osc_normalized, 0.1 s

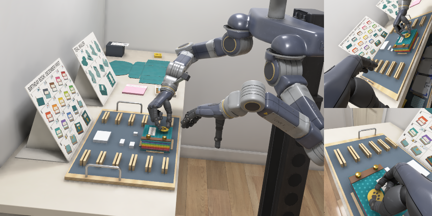R 410 -40 85, -16 42 -90, 93 36 0, 11, tips 15 28 124, 15 63 125, 7 44 70, -10 40 63, -21 39 57. L 376 324 207, 14 -22 -97, -54 80 -26, 96, tips 15 12 123, 21 -106 124, 4 -106 125, -13 -107 122, -28 -104 102. Base. Camera 835 1600 763, -23 -91 -34, -97 22 7

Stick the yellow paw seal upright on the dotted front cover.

[-0.001, 0.006, -0.028, 0.013, -0.003, 0.012, 1.00, 0.000, 0.000, 0.000, 0.000, 0.000, 0.000, 0.000, 0.000, 0.000, 0.000, 0.000, 0.000, 0.000, 0.000, 0.000, 0.000, 0.000, 0.000, 0.000, 0.000, 0.000, -1.00, 0.000, 0.000, 0.000, 0.000, 0.000, 0.000, 0.000, 0.000, 0.000, 0.000, 0.000, 0.000, 0.000, 0.000, 0.000, 0.000, 0.000, 0.000]
